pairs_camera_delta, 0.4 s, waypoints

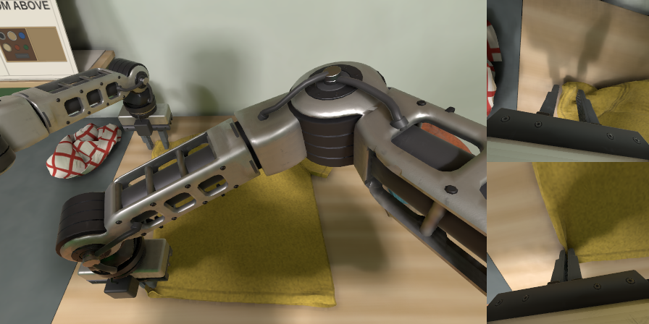R -168 210 421, 0 66 75, 100 -3 3, 3. L -235 -49 655, 0 62 79, 100 -2 2, 34. Base. Head 0 48. Camera 1268, 0 -67 -74

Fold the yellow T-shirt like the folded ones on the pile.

R: position x=+0 y=+2 z=+2 rotation rx=-0.1 ry=-0.1 rz=+0.1 grip=+1 | L: position x=+0 y=+2 z=+2 rotation rx=+0.0 ry=-0.1 rz=+0.1 grip=-7 | base forward=+0 left=+0 turn_left=+0.0 | head pan=-0.1 tilt=-0.1
